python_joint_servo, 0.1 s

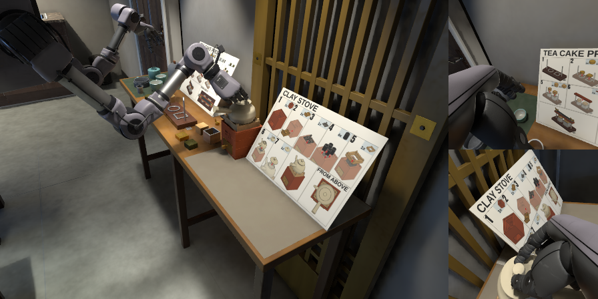R joints 29 8 96 -26 -93 106, 609 -419 228, 68 4 -73, -15 -97 -19, 4, tips 14 33 124, 21 59 125, 5 44 63, -12 42 56, -28 40 51. L joints 39 -13 100 -22 -90 35, 645 209 294, 30 -24 -92, -82 -56 -12, 96, tips 15 12 123, 26 -105 124, 5 -106 125, -16 -106 122, -40 -102 103. Torso joints 778. Base. Camera -120 -1111 646, 57 62 -54, 73 -68 0
right.servo_j([0.511, 0.137, 1.680, -0.451, -1.618, 1.846])
right.gripper.move(0.004)
right.move_thumb(0.014, 0.033, 0.124)
right.move_index(0.021, 0.059, 0.125)
right.move_middle(0.005, 0.044, 0.063)
right.move_ring(-0.012, 0.042, 0.056)
right.move_little(-0.028, 0.040, 0.051)
left.servo_j([0.686, -0.234, 1.737, -0.376, -1.578, 0.604])
left.gripper.move(0.096)
left.move_thumb(0.015, 0.012, 0.123)
left.move_index(0.026, -0.105, 0.124)
left.move_middle(0.005, -0.106, 0.125)
left.move_ring(-0.016, -0.106, 0.122)
left.move_little(-0.040, -0.102, 0.103)
torso.move(0.778)
base.move(0.000, 0.000, 0.000)

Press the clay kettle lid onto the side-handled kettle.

right.servo_j([0.507, 0.142, 1.685, -0.442, -1.617, 1.853])
right.gripper.move(0.005)
right.move_thumb(0.014, 0.032, 0.124)
right.move_index(0.021, 0.060, 0.125)
right.move_ring(-0.012, 0.042, 0.055)
right.move_little(-0.028, 0.039, 0.051)
